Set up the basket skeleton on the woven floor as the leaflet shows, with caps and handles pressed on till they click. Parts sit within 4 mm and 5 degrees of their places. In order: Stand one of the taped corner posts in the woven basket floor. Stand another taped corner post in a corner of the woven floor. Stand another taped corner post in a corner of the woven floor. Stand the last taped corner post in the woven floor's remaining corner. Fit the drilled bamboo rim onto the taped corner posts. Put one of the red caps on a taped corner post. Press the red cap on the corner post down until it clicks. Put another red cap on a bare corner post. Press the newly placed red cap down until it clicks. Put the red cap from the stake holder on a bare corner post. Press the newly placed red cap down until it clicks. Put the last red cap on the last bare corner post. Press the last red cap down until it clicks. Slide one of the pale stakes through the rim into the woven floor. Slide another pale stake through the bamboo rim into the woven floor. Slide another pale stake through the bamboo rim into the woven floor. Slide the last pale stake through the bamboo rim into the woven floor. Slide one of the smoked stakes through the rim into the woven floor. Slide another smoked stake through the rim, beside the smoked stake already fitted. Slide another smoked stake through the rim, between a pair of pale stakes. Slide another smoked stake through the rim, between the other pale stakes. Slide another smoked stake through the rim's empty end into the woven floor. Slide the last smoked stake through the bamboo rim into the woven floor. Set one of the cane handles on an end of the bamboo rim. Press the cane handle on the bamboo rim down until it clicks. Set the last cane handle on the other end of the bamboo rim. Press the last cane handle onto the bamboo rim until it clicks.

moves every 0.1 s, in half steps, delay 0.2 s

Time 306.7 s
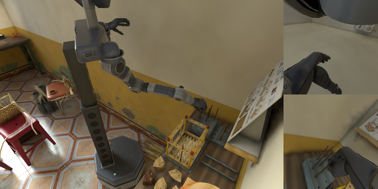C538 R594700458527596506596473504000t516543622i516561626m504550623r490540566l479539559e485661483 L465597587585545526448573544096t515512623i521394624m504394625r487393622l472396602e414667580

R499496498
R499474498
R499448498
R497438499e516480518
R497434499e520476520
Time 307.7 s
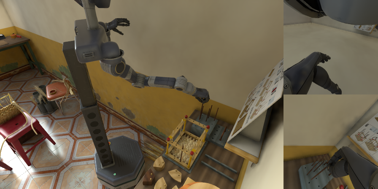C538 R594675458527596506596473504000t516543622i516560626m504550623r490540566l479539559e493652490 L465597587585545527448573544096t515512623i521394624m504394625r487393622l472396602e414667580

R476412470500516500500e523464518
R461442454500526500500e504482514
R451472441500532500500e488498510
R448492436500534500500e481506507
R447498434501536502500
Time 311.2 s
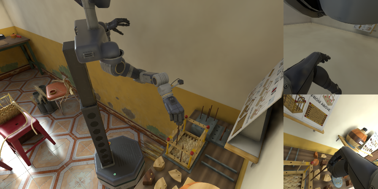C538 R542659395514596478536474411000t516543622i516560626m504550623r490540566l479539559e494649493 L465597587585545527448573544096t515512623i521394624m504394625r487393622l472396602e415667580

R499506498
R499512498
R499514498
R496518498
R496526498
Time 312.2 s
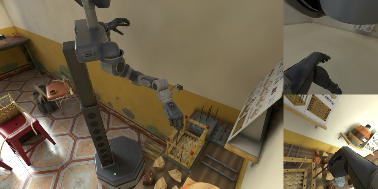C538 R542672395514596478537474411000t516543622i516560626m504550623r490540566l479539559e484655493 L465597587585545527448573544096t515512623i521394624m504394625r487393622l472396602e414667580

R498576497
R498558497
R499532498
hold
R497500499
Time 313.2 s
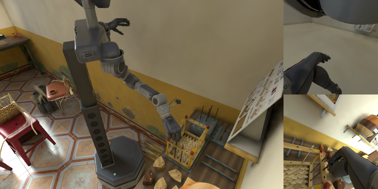C538 R542693395514597478536474410000t516543622i516560626m504550623r490540566l479539559e478658492 L465597587585545526448573544096t515512623i521394624m504394625r487393622l472396602e415667580

R499512498
R499514498
R499516498
R499520498
R499522498
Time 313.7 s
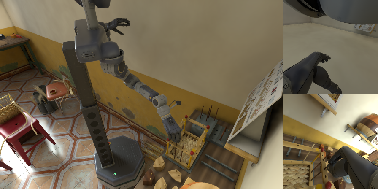C538 R542697395514597478536475410000t516543622i516560626m504550623r490540566l479539559e477658491 L465597587585545526448573544096t515512623i521394624m504394625r487393622l472396602e415667580

R499516498
hold
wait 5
Rt500498500i500501500
Rt501498499i500501500
Ri500499500
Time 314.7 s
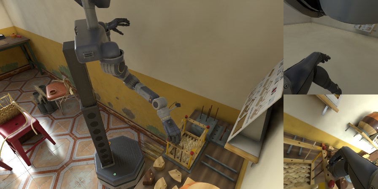C538 R542699395514597478536475410000t516543622i516560626m504550623r490540566l479539559e477659491 L465597587585545527448573544096t515512623i521394624m504394625r487393622l472396602e415667580

Rt501498500i500499500
Rt499496501
Rt499497501
Rt499496501
Rt499496501
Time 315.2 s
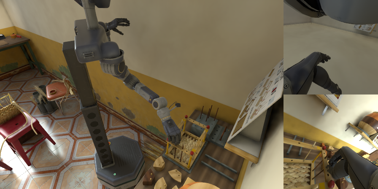C538 R542699395514597478536475410001t517539622i516560626m504550622r490540566l479539559e477659491 L465597587585545527448573544096t515512623i521394624m504394625r487393622l472396602e415667580

hold
Rt499497501
Rt499498501
Rt499498501
R498496497t500498501
R497476495t500497501
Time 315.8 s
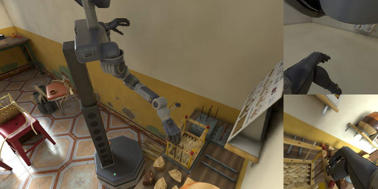C538 R542699395514597478536475410007t515533623i516560626m504550622r490540566l479539559e477659491 L465597587585545526448573544096t515512623i521394624m504394625r487393622l472396602e415667580

R502458499500496500500
R522460524500484500500
R544474550500474500500
R555486567500466500500
R558494572500464500500
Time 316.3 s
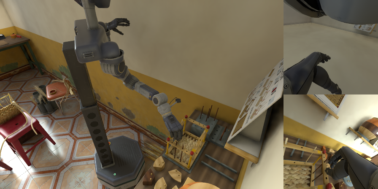C538 R547692401517597480546474415009t515531624i516560626m504550622r490540566l479539559e476659491 L465597587585545527448573544096t515512623i521394624m504394625r487393622l472396602e415667580

R558500572500464500500
R558500572500462500500
R558500570502462499500
R558500570502464499500
R559498571500464500500
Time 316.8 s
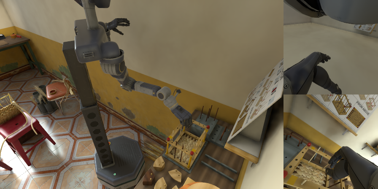C538 R566691423523597487575474439009t515531624i516560626m504550622r490540566l479539559e471662488 L465597587585545526448573544096t515512623i521394624m504394625r487393622l472396602e415667580

R558498572500462500500
R557500571501462497500
R558498570501464497500
R558498570502464499500e536494496
R559498571502464499500e542490499
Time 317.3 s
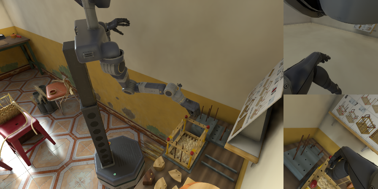C538 R581691442525597495590474466009t515531624i516560626m504550622r490540566l479539559e475664483 L465597587585545526448573544096t515512623i521394624m504394625r487393622l472396602e415667580

R560498573501462497500e543488497
R558496570501464497500
R552496559502470499500
R541498545502474499500
R521498525
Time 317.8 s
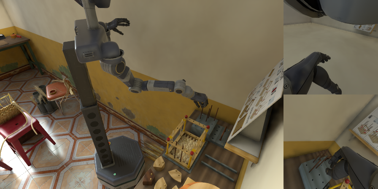C538 R597691462526597504597475498009t515531624i516560626m504550622r490540566l479539559e487660483 L465597587585545526448573544096t515512623i521394624m504394625r487393622l472396602e415667580

R504498507501496497500
hold
R498498497500500500500
hold
hold
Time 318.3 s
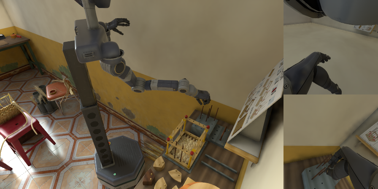C538 R600690466526596505596474505009t515531624i516560626m504550622r490540566l479539559e489660482 L465597587585545527448573544096t515512623i521394624m504394625r487393622l472396602e414667580

hold
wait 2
R502518499
R506536501502502499500
R504538500
R499530498
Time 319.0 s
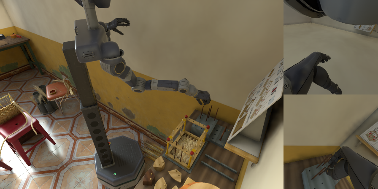C538 R601693466526596505596474504009t515531624i516560626m504550622r490540566l479539559e489660481 L465597587585545526448573544096t515512623i521394624m504394625r487393622l472396602e414667580

R494520499
R491510501
hold
hold
hold
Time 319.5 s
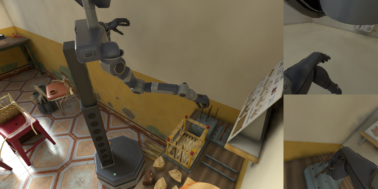C538 R601700466526596506596474503009t515531624i516560626m504550622r490540566l479539559e488662480 L465597587585545526448573544096t515512623i521394624m504394625r487393622l472396602e414667580

hold
Rt500506499
Rt500508498
hold
Rt501507498
Rt501506499
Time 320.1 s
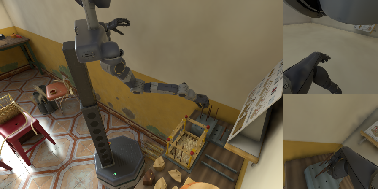C538 R601700466526596506596474503003t515537623i516560626m504550622r490540566l479539559e488662480 L465597587585545526448573544096t515512623i521394624m504394625r487393622l472396602e414667580

Rt501505499
Rt501505499
Rt501505499
hold
Rt500503499
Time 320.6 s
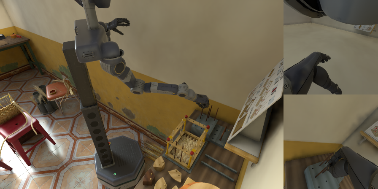C538 R601700466526596506596474503000t516543622i516561626m504550622r490540566l479539559e488662480 L465597587585545526448573544096t515512623i521394624m504394625r487393622l472396602e414667580

hold
hold
R496472498
R496446498e509486518
R497436499
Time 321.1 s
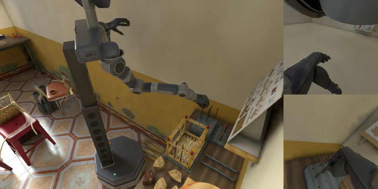C538 R600697466526596506596473503000t516544622i516561626m504550623r490540566l479539559e488661481 L465597587585545527448573544096t515512623i521394624m504394625r487393622l472396602e414667580

R499432498
R499422498
R499412498
R501402497e532462525
R498396494e537456524
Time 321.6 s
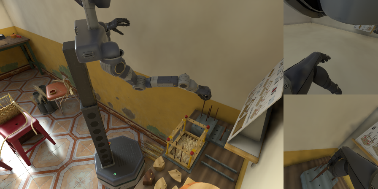C538 R600674466526596506596473503000t516544622i516561626m504550623r490540566l479539559e492656486 L465597587585545527448573544096t515512623i521394624m504394625r487393622l472396602e414667580

R491400478e539458513
R483414454e540466503
R474446426e536482486
R469478406e531496474
R465496397e530502465
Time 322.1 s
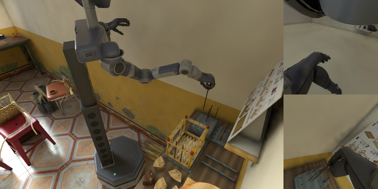C538 R597653457526596505596473503000t516544622i516561626m504550623r490540566l479539559e502647488 L465597587585545526448573544096t515512623i521394624m504394625r487393622l472396602e414667580

R463500393e531502459
R462500396e533500455
R463500398e536496451
R463500398e537494446
R463498398e536492441
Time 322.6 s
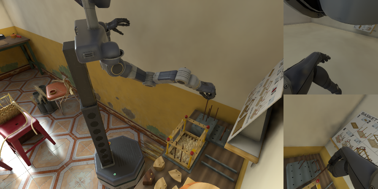C538 R586653426526596506596473503000t516544622i516561626m504550623r490540566l479539559e511647476 L465597587585545526448573544096t515512623i521394624m504394625r487393622l472396602e414667580

R463500398e536490437
R464504402e530490436
R474520429
R485534457
R491524482
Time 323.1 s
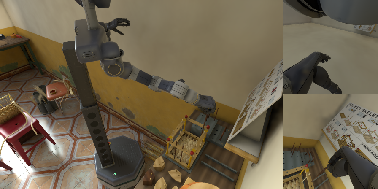C538 R578656402526596506596474503000t516544622i516561626m504550623r490540566l479539559e518646461 L465597587585545527448573544096t515512623i521394624m504394625r487393622l472396602e414666580

R495506496
R498500501
hold
hold
hold
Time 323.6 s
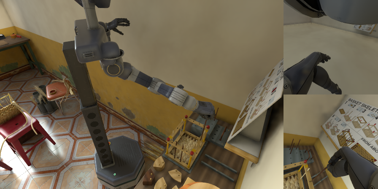C538 R578658401526596506596474503000t516544622i516561626m504550623r490540566l479539559e518647459 L465597587585545526448573544096t515512623i521394624m504394625r487393622l472396602e415667580

hold
hold
hold
hold
R497498499
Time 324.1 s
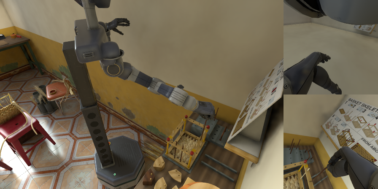C538 R578658401526596506596474503000t516544622i516561626m504550623r490540566l479539559e518647459 L465597587585545527448573544096t515512623i521394624m504394625r487393622l472396602e414667580

hold
hold
R498498501
hold
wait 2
R496502498502500499500
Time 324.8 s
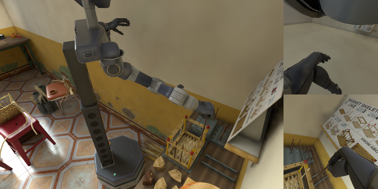C538 R578658401526596506596474503000t516544622i516561626m504550623r490540566l479539559e518647459 L465597587585545527448573544096t515512623i521394624m504394625r487393622l472396602e414667580

R496504498503500498500
R496504498
R496502498503500498500
R497502499
hold
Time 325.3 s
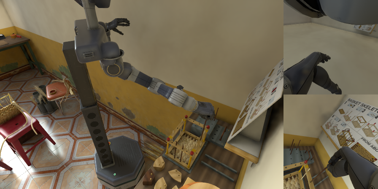C538 R577659401528596508596472503000t516544622i516561626m504550623r490540566l479539559e518647459 L465597587585545527448573544096t515512623i521394624m504394625r487393622l472396602e414667580

hold
hold
hold
hold
hold
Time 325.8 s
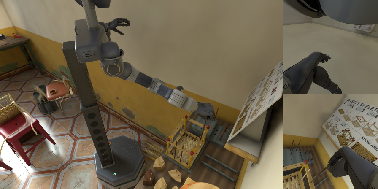C538 R577659401528596508596472503000t516544622i516561626m504550623r490540566l479539559e517647459 L465597587585545527448573544096t515512623i521394624m504394625r487393622l472396602e414667580

R498506497
R496514498
R496518498
R497524499
R500546500e485516507
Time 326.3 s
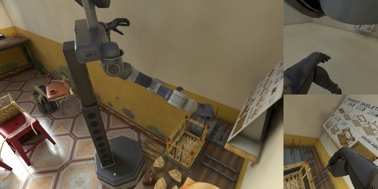C538 R577662401528596508596472503000t516544622i516561626m504550623r490540566l479539559e516649459 L465597587585545527448573544096t515512623i521394624m504394625r487393622l472396602e414667580

R500572500e477522508
R500592500e467530507
R499602498500500500500e464532504
R497594499e471528502
R497574499
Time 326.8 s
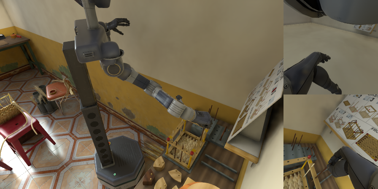C538 R578680401527596508596472503000t516544622i516561626m504550623r490540566l479539559e509655461 L465597587585545527448573544096t515512623i521394624m504394625r487393622l472396602e415666580

R497540499
R497512499
hold
hold
hold
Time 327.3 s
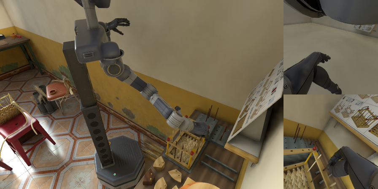C538 R578693401527596508596472503000t516544622i516561626m504550623r490540566l479539559e506658461 L465597587585545527448573544096t515512623i521394624m504394625r487393622l472396602e414667580

hold
hold
R499504498
R499510498
R497514499
R497516499
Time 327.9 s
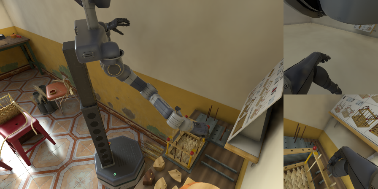C538 R578695401527596508596472503000t516544622i516561626m504550623r490540566l479539559e506659460 L465597587585545527448573544096t515512623i521394624m504394625r487393622l472396602e414667580

R497520499
R499524498
R500516500
R497504499
hold
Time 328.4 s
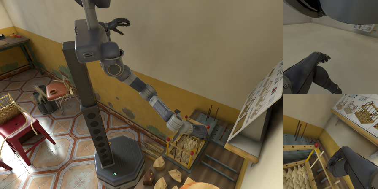C538 R578700401527596508596472503000t516544622i516561626m504550623r490540566l479539559e504660460 L465597587585545527448573544096t515512623i521394624m504394625r487393622l472396602e414667580

hold
hold
hold
hold
hold
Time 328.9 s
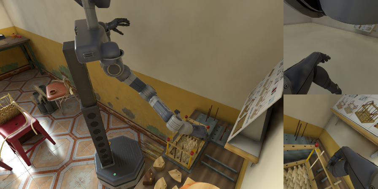C538 R578700401527596508596472503000t516544622i516561626m504550623r490540566l479539559e504660460 L465597587585545527448573544096t515512623i521394624m504394625r487393622l472396602e414667580

hold
Rt500496501i500500499
Rt501496501i500501500
Rt502495501i500500501
Rt501496501i500500501m500500499
Rt499495501
